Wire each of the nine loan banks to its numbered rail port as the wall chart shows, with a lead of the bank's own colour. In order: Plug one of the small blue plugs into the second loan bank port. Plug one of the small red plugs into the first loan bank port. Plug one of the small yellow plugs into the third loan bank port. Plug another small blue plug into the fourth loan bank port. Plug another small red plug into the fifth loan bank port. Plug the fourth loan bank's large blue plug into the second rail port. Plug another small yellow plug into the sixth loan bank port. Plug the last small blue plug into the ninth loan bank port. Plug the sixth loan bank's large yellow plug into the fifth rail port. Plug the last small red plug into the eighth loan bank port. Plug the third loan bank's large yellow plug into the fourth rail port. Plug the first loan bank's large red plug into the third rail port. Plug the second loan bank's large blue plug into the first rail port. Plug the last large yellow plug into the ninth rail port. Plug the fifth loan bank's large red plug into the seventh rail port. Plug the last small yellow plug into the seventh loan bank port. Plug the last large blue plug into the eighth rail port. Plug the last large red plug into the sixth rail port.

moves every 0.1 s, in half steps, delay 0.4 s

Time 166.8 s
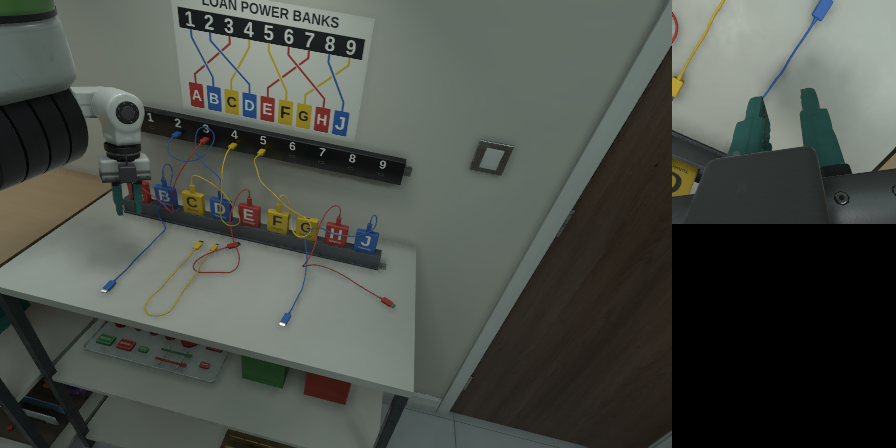C536 R394636424497598481414488450027e339562377

R485572462489538488500
R493562477495516494500
R497536489
R499512496
hold
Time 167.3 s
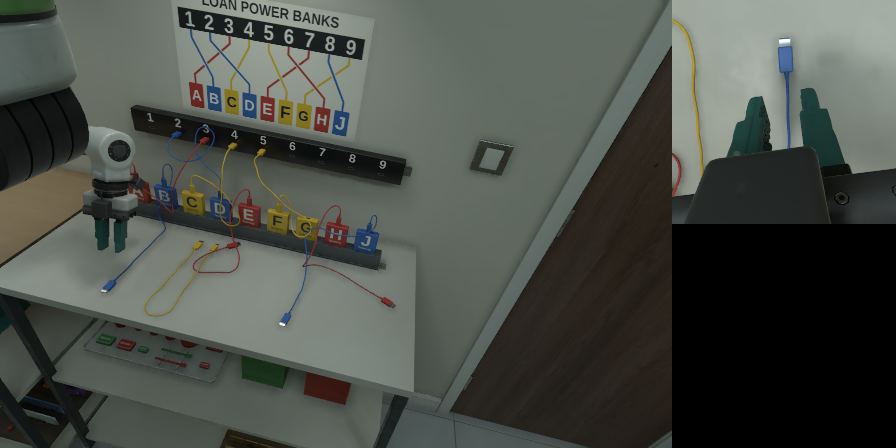C536 R388653409495595468400498508027e339569371

hold
hold
hold
hold
R500498500
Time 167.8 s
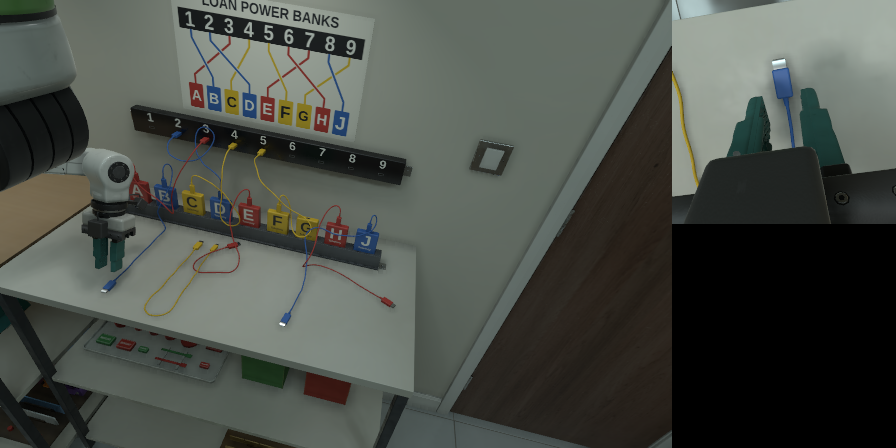C536 R387662406495594466401500515027e339573369

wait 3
R502522494
R502544488
R500550485
R498542487499500502500
R499526491
hold
